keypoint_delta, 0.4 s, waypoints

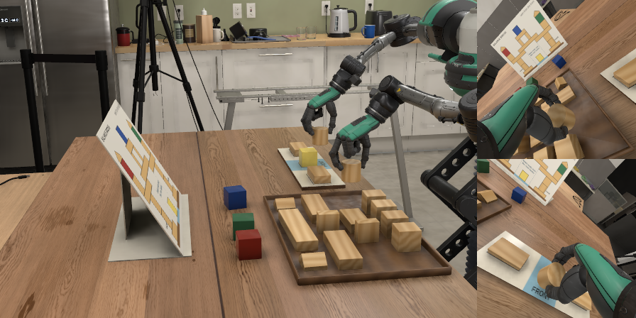R 248 446 1859, 0 100 0, -100 0 -10, 44, tips 15 16 124, 24 75 125, 7 76 125, -10 42 56, -22 41 51. L 284 458 1521, 0 100 0, 100 0 10, 44, tips 15 -16 124, 24 -74 125, 7 -75 125, -10 -42 56, -22 -41 51. Base. Camera 580, -1 28 96, 100 2 0

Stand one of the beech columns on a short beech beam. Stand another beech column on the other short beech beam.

R466507623485501499515501502t501515498i498492498m500492498r500501499l500500500 L464502647484501498513500501t501485498i499507499m500507498r500500500l500500500 B500500500
